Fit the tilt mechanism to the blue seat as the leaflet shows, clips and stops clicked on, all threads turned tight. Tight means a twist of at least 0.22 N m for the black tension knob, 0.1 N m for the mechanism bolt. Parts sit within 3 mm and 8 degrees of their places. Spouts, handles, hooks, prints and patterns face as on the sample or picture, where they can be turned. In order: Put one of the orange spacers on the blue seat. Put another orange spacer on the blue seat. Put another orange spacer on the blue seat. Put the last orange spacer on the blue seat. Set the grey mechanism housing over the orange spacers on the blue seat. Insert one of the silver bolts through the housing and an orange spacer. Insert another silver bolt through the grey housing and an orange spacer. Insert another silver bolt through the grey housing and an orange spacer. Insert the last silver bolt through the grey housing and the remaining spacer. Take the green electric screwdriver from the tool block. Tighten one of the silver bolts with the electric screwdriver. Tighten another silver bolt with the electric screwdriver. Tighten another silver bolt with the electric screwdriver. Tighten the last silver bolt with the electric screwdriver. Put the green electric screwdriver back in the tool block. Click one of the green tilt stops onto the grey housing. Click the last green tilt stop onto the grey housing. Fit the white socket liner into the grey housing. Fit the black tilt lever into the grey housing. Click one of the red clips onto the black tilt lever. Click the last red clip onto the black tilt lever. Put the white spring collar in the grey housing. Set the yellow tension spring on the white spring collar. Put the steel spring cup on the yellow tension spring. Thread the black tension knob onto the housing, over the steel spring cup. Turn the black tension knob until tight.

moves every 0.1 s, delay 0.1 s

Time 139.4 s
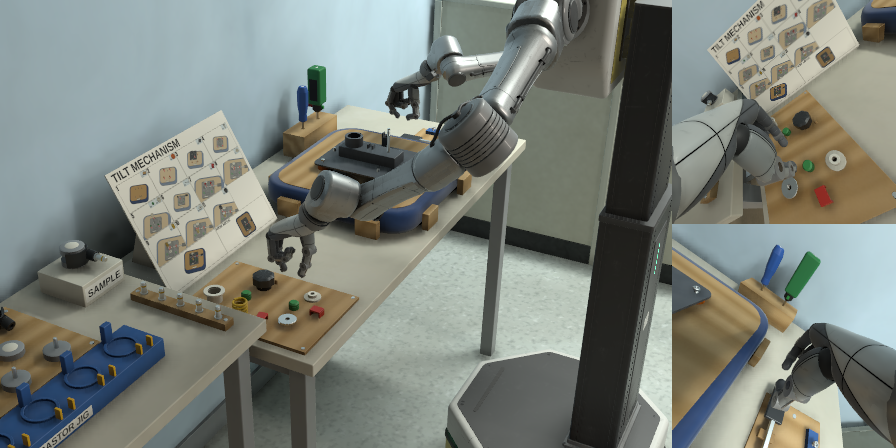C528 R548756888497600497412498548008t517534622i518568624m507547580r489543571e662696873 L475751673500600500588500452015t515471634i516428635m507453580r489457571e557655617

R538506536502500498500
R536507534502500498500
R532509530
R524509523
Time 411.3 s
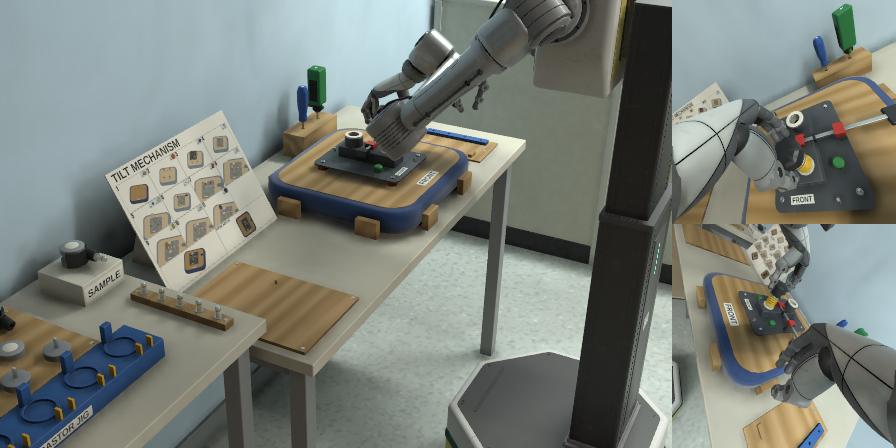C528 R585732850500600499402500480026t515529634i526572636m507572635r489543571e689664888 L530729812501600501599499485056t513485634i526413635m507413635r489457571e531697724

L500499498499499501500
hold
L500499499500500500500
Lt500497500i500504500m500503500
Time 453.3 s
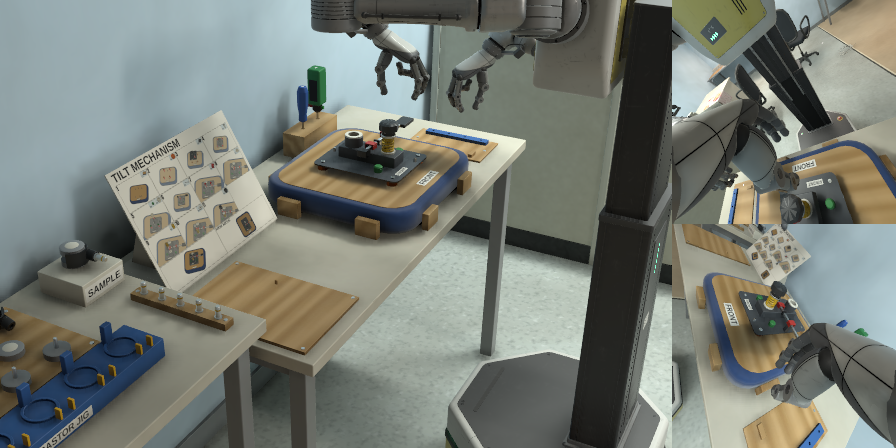C528 R585732849500600500402500480026t515529634i526572636m507572635r489543571e689664888 L535699789500600500404500527060t512487633i526411635m507412635r489457571e498627717

hold
hold
hold
hold
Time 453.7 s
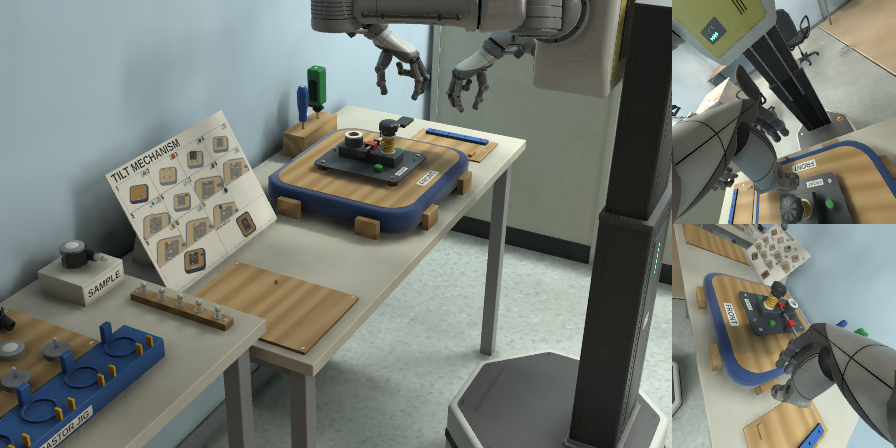C528 R585732849500600500402500480026t515529634i526572636m507572635r489543571e689664888 L535699789500600500404500527060t512487633i526411635m507412635r489457571e498627717

done
